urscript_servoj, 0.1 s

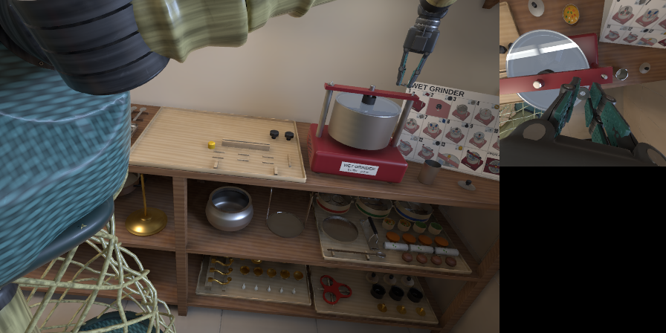R joints 112 33 49 61 121 76 7, 955 -365 331, -1 0 -100, 18 -98 -1, 20. Torso joints 789. Base. Camera -118 -574 581, 69 49 -54, 63 -77 10
servoj([1.9517, 0.5692, 0.8601, 1.0652, 2.1111, 1.3303, 0.1287])
rq_move(209)
set_torso([0.789])
set_base([0.000, 0.000, 0.0000])

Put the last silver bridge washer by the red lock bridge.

servoj([1.9368, 0.5691, 0.8615, 1.0168, 2.1088, 1.3394, 0.0886])
rq_move(215)
set_base([0.000, 0.000, -0.0004])
